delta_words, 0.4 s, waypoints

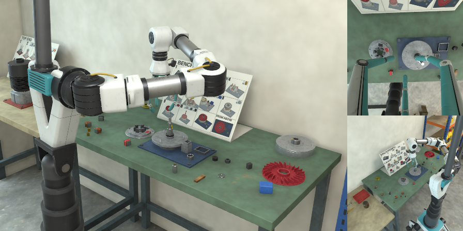R -50 630 1623, 0 100 -1, 32 -1 -95, 70, tips 0 -42 199, 35 21 199, -36 21 199. Base. Camera 791, 0 38 92, 100 -1 0

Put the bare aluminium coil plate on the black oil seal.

R left 89 down 103 away 91 ccw 18 open 1t500500500i500500500m500500500 B500500500
